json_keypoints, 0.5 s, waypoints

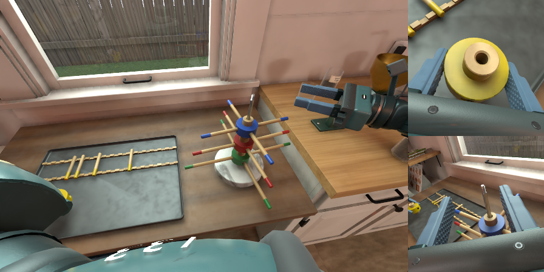R 542 -54 376, 19 98 -7, 98 -19 0, 56. L 195 538 76, 72 -33 -61, -42 -91 -1, 67. Base. Head 21 45. Camera 105 29 620, 66 25 -71, 36 -93 0
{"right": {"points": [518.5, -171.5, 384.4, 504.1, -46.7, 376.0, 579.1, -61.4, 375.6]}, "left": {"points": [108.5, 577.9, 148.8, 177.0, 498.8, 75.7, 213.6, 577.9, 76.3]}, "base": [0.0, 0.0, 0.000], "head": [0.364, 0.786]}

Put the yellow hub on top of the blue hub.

{"right": {"points": [519.0, -171.9, 384.1, 504.6, -47.1, 375.7, 579.6, -61.8, 375.3]}, "left": {"points": [233.4, 448.3, 171.0, 296.1, 367.4, 98.0, 334.7, 431.6, 98.4]}, "base": [0.1, -0.1, 0.000], "head": [0.361, 0.785]}
